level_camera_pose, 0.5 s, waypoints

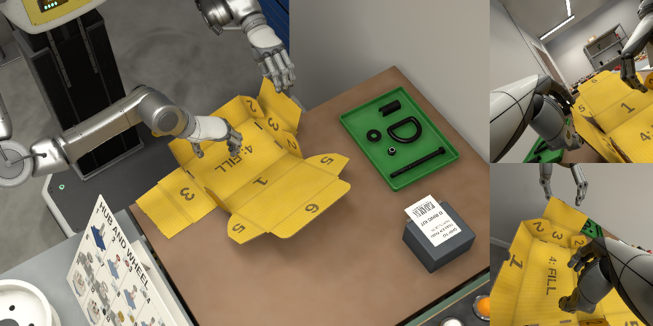R -154 1542 1018, 1 100 -1, 97 -1 25, 59, tips 12 13 134, 25 88 135, 7 89 135, -11 89 132. L -5 1498 1176, 23 78 -59, -41 62 66, 59, tips 13 -14 133, 25 -88 135, 7 -89 135, -11 -89 131. Base. Camera 1646, -4 85 53, 100 5 0
R461886504501600499597499525059t500500500i500500500m500500500r500500500 L499875544523578441459562566059t500500500i500500500m500500500r500500500 B500500500

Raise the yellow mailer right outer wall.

R450878502514599496599486501060t500500501m500500501 L497872551513588455470547583044t500496501i500504500m500505500r500505500
